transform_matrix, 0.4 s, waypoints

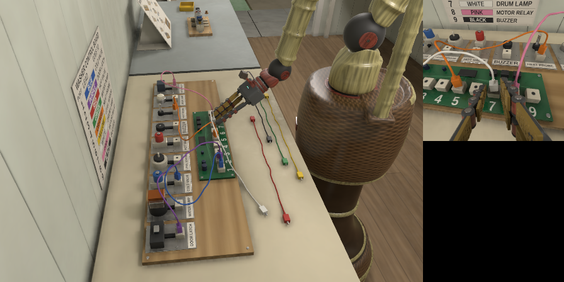R 494 101 66, 74 33 -58, 41 -91 0, 27. Base. Camera 349 1179 807, 13 -78 -62, -99 -15 -1
matrix: 0.528 0.413 0.742 0.494 0.242 -0.911 0.335 0.101 0.814 0.003 -0.581 0.066; gripper: 0.027
base: 0.000 0.000 0.000

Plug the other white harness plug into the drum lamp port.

matrix: 0.438 0.545 0.715 0.457 0.380 -0.833 0.402 0.093 0.815 0.096 -0.572 0.102
